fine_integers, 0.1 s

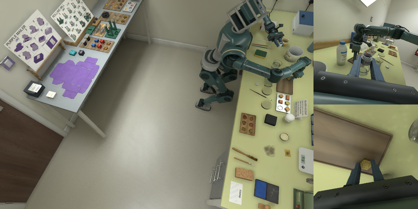R 553 -111 823, 1 0 -100, -49 87 -1, 28. L 401 85 975, 43 -90 -6, -90 -43 0, 24. Base. Camera -112 -1313 2184, -22 42 -88, 94 32 -8
55339,-11090,82285,-8030,30329,-74,2785,40107,8539,97532,15800,-9986,14915,2436,0,0,0

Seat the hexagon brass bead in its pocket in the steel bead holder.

55338,-11091,82635,-8036,30320,-67,2397,40099,8526,97517,15803,-9986,14917,12,2,1,-1
